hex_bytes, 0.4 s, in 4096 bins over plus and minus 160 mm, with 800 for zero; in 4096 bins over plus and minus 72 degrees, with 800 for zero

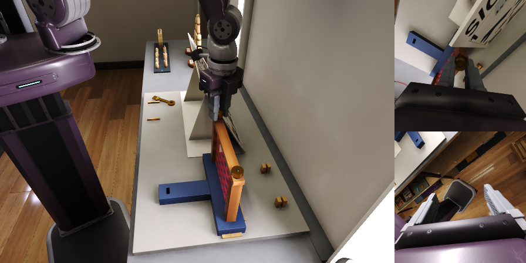R -466 283 221, 43 90 7, -27 21 -94, 94. L 58 377 526, 0 100 0, 85 0 52, 24. Base. Camera 602, 0 64 77, 100 -1 0

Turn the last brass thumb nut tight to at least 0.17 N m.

80080080080080080000080080180080B802BDDD57800800800
